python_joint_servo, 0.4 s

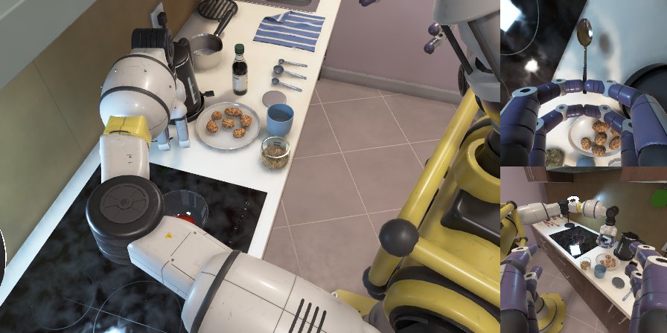R joints 22 56 42 132 129 -87 83, 391 -396 403, 38 88 -29, 92 -39 3, 202, tips 29 -117 235, 29 116 235, -29 116 235, -29 -116 235. L joints 97 10 -94 65 -82 91 12, 820 40 33, -2 0 -100, 74 -68 -1, 0, tips 29 13 211, 29 -11 210, -29 -11 210, -29 11 210. Torso joints 580. Camera 177 545 919, 35 -50 -79, -81 -59 1
right.servo_j([0.377, 0.974, 0.737, 2.310, 2.244, -1.517, 1.448])
right.gripper.move(0.202)
right.move_thumb(0.029, -0.117, 0.235)
right.move_index(0.029, 0.116, 0.235)
right.move_middle(-0.029, 0.116, 0.235)
right.move_ring(-0.029, -0.116, 0.235)
left.servo_j([1.701, 0.169, -1.634, 1.130, -1.423, 1.595, 0.214])
left.gripper.move(0.000)
left.move_thumb(0.029, 0.013, 0.211)
left.move_index(0.029, -0.011, 0.210)
left.move_middle(-0.029, -0.011, 0.210)
left.move_ring(-0.029, 0.011, 0.210)
torso.move(0.580)

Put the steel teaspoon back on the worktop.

left.servo_j([1.678, 0.176, -1.649, 1.153, -1.454, 1.560, 0.217])
left.move_thumb(0.029, 0.009, 0.208)
left.move_index(0.029, -0.008, 0.209)
left.move_middle(-0.029, -0.007, 0.208)
left.move_ring(-0.029, 0.007, 0.208)
